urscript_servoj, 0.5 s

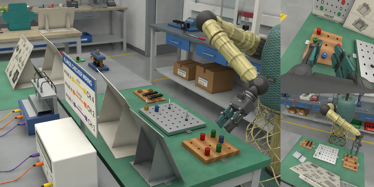R joints 115 0 64 101 61 73 114, 768 227 109, 75 -4 -66, -6 -100 -1, 40. Torso joints 570. Camera 1745 1141 753, -48 -80 -37, -86 51 1
servoj([2.0106, 0.0078, 1.1100, 1.7553, 1.0624, 1.2722, 1.9842])
rq_move(165)
set_torso([0.570])

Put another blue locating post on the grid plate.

servoj([1.9885, 0.0032, 1.0940, 1.7441, 1.0386, 1.2605, 1.9933])
